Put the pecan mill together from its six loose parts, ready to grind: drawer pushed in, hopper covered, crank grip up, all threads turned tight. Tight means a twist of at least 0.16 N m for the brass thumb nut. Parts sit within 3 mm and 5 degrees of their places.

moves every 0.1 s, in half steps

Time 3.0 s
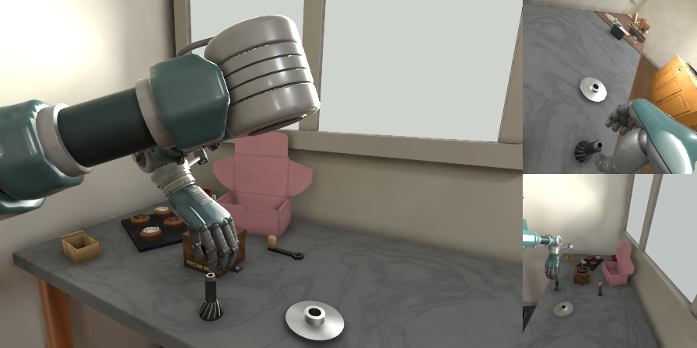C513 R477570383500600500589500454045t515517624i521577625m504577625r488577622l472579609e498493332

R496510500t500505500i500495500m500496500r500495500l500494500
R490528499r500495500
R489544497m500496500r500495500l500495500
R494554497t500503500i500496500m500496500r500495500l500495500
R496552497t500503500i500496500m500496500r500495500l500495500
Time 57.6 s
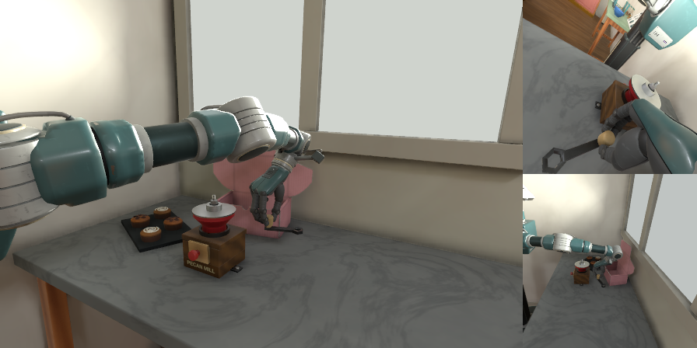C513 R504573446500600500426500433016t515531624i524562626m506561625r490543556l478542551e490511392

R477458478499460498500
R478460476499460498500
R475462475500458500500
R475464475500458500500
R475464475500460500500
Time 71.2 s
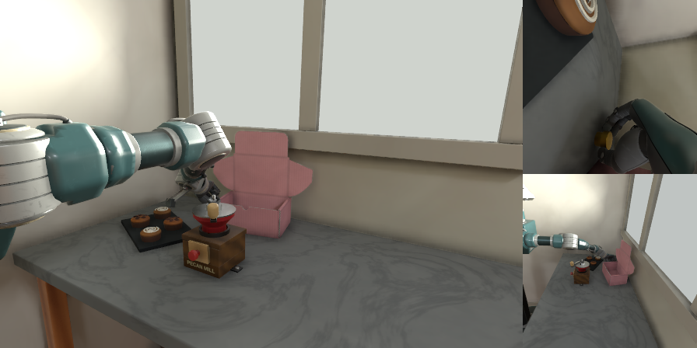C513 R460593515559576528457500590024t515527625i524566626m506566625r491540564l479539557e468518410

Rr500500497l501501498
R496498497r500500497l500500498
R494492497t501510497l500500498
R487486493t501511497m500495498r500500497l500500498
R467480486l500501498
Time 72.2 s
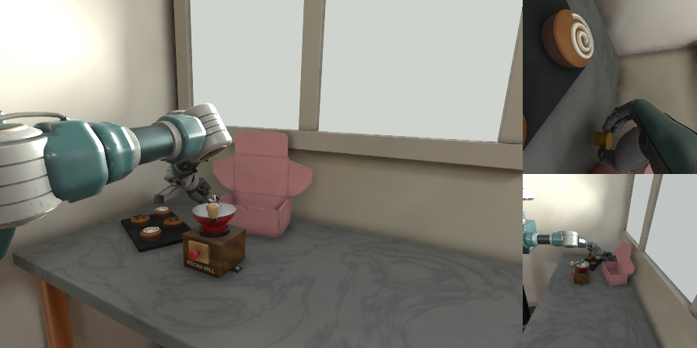C513 R453589512559576528457500590024t515527625i524566625m506566625r490541557l478541551e469514410

R496494497t501513497r500502499
R493474488500504500500
R489450476501512502500
R490428460501518502500
R493418445501522502500
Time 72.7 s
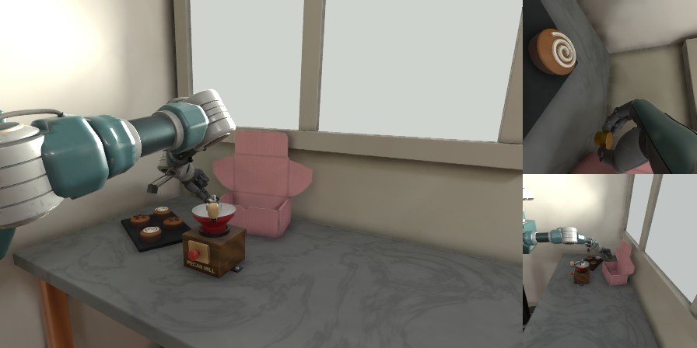C513 R452578506561576523466499594024t515527625i524566625m506566625r490542556l478542551e471507408

R498418433499524503500
R503424426499524503500
R508428423499524503500
R513432418498524501500
R512438414498524501500
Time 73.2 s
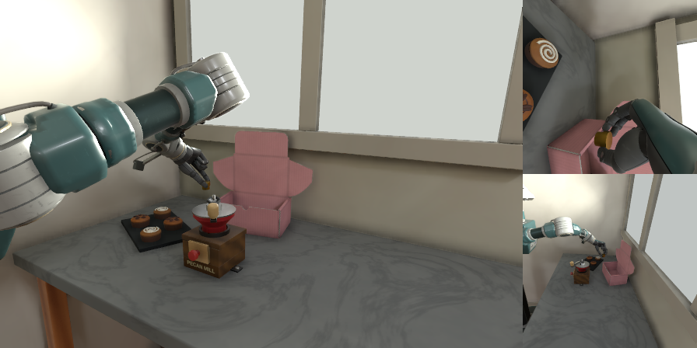C513 R455560486562578510486499599024t515527625i524566625m506566625r490542556l478542551e478492399

R516442412499524503500
R518448411499526503500
R520452407499526503500
R521456404501524502500
R523460404501524502500
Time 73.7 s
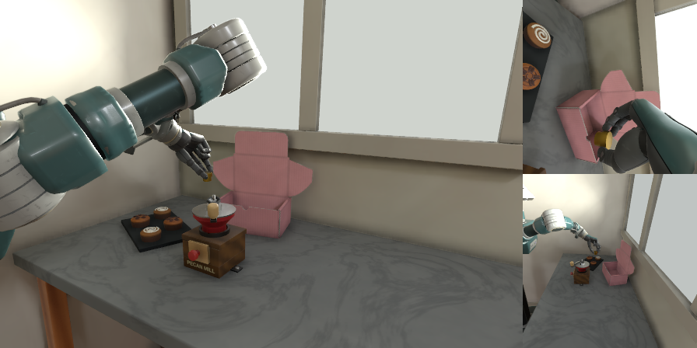C513 R461547462561579498507497600024t515527625i524566625m506566625r490542556l478542551e485481385

R525466403498526501500
R525474403498526501500
R525484403499524503500
R526494404499524503500
R522508418501520502500
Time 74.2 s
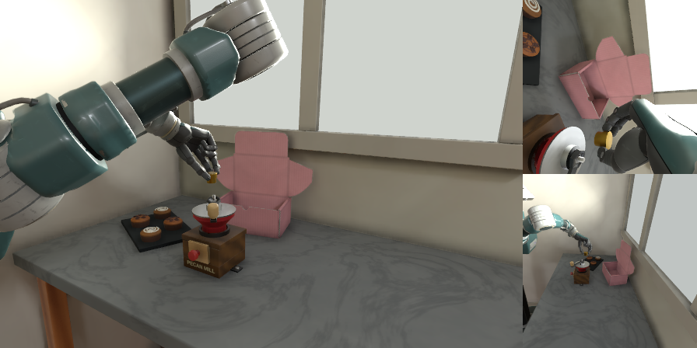C513 R467543439558580486526498597024t515527625i524566625m506566625r490542556l478542551e492477370

R512518439500516500500
R505516468
R499506489497504499500
hold
hold
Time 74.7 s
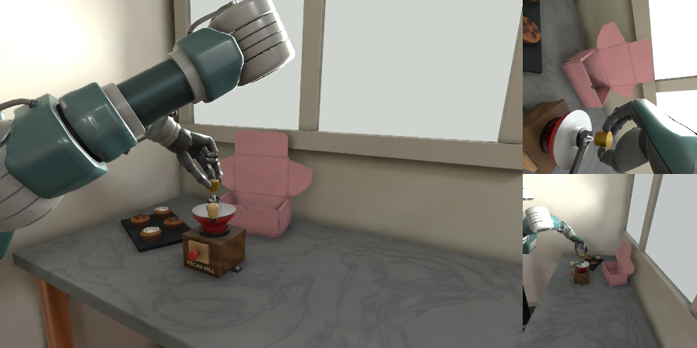C513 R469545431557580482533498594024t515527625i524566625m506566625r490542556l478542551e494478367

R499500498
R501504497498500501500
R501508497496500502500
R499510498
R497510499497500499500e497500504
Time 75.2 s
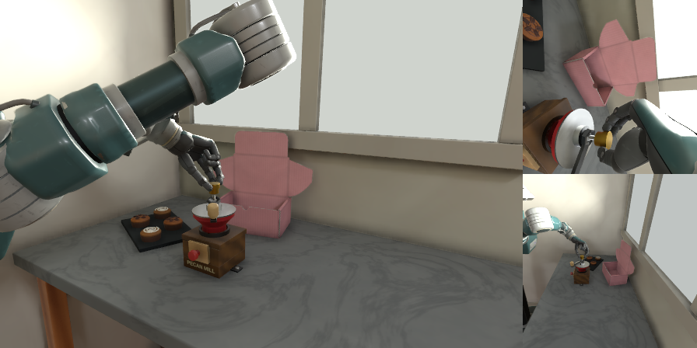C513 R470547431556580480533500594024t515527625i524566625m506566625r490542556l478542551e495479367

R497510499e497498504
R497508499
R497510499
R496510497
R497508499
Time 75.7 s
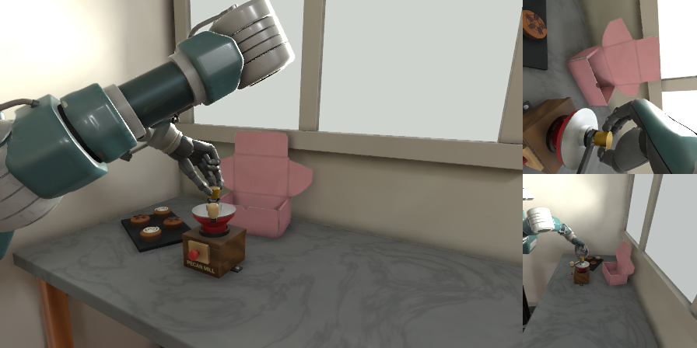C513 R470550431557580480533500594024t515527625i524566625m506566625r490542556l478542551e495479368

R497506499500504500500
R498502501500518500500
R497500499500498500500
R496500497
hold
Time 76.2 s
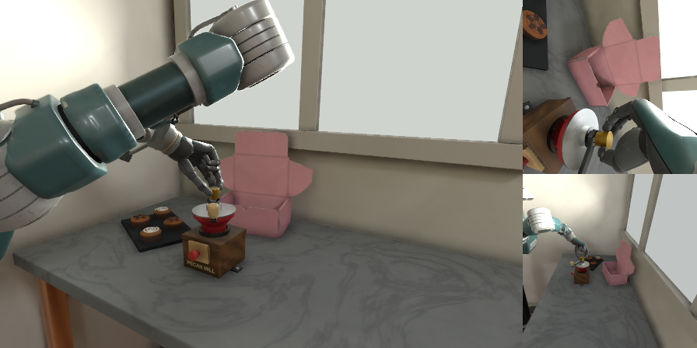C513 R470550431557580480533500594024t515528625i524566625m506566625r490542556l478542551e495479368

hold
hold
hold
R497502499500516500500
R498502501500534500500
R499502503500542500500
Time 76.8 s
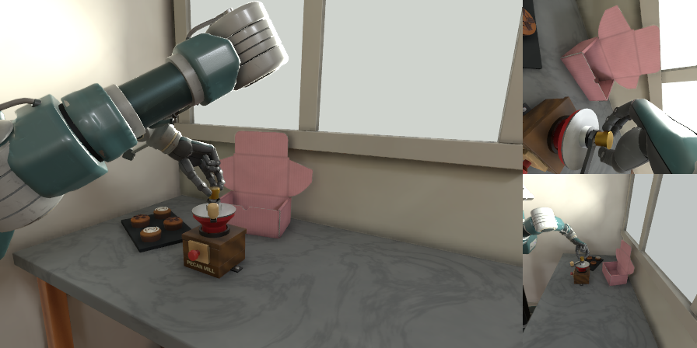C513 R470550431553580472547500588024t514528624i524566625m506567625r490542556l478542551e493479372

R500502500500538500500
R499502498500524500500
R499502498500510500500
hold
hold
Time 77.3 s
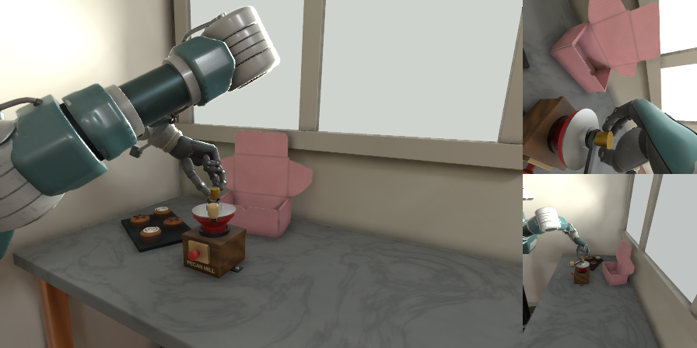C513 R470550431548580465559500581024t514528624i524566625m506567625r490542556l478542551e490479377

R498500496t501506499i499496499m500497499
Rt499500500i500499500m500499500
R498498496504496507500t500499500i500501500m500501500
R499498494509494513500t500499500i500502500m500502500
R501498493513492516500t500498500i500502500m500502500
R500498496513490516500t500497500i500502500m500503500
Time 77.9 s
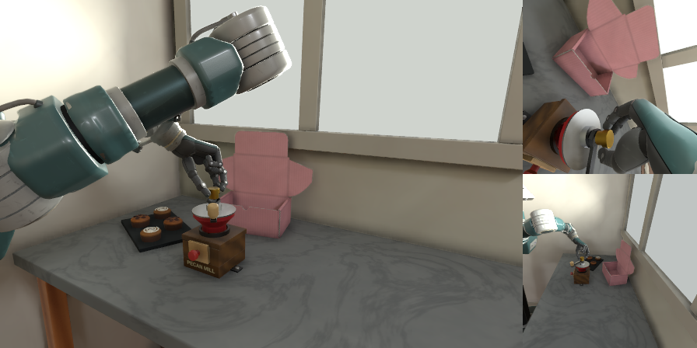C513 R470550430543585471556500583028t514526625i524569626m506569625r490542556l478542551e494480371

R499496498513490516500t501494500i499505500m500505500r500500503l501498502
R498496496513492516500m500503500r500499504l501498503
R498496496511492517500m500502500r500497504l500498506
R500498496511490517500r500499505l500499505
R501498497513490516500r500499504l500499503
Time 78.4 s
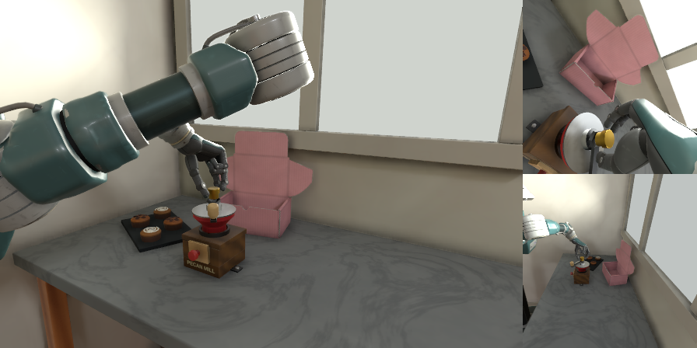C513 R470550430531594485548499588038t515520625i524574626m506573625r490540562l478539557e501484360

R500498496513492516500i500499500r500501503l500500502
R501498497512492514500r500500502l500500502
R501498497510492515500r500500502
R500500496511490517500l501500501
R500498496513490516500
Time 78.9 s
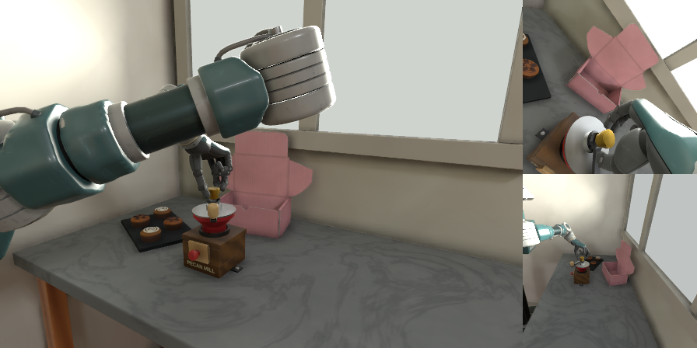C513 R470550430519598495542496591038t515520625i524573626m506573625r490540565l478539559e506491348

R500498496513492516500
R501498497512492514500
R501500497510492515500
R501500497510492515500
R498500496507494510500
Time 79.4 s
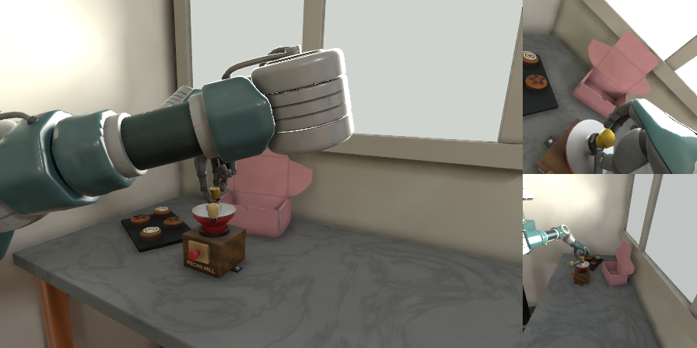C513 R470550430505600506536492593038t515520625i524573626m506573625r490540566l479539559e509498337

hold
R496498500
hold
hold
hold
R505498484491512505500t500505500i500495500m500495500e498490492
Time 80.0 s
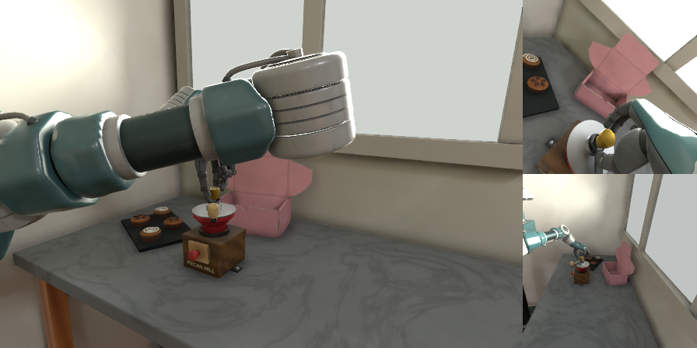C513 R470550430503600508535491593038t515520625i524573626m506573625r490540566l479539559e509499335

R509498470484524509500t501510498i500495499m500496499
R510498467488530507500t500503500i500498500m500499500
R503500469495528503500t500504499i499492498m500498499
R491500466498526501500t501514496i498484497m500493498r500500498l500500498
R477500469500522500500t503527491i498477495m500487496r500500497l500500497
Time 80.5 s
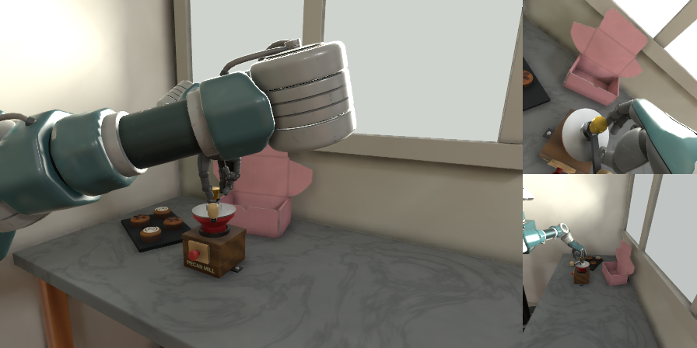C513 R473550423500600500556500583027t515530623i524577626m506567624r490540565l479539559e509496335

R466500484500512500500t503527489i498476494m500487495r500500497l501500497
R463500499t499485504i501501501m500506503r500500502l500500502
R470502512r500500502l500500502
R473502517i501510503r500500502
R472502524i501510503r500500501l500500501
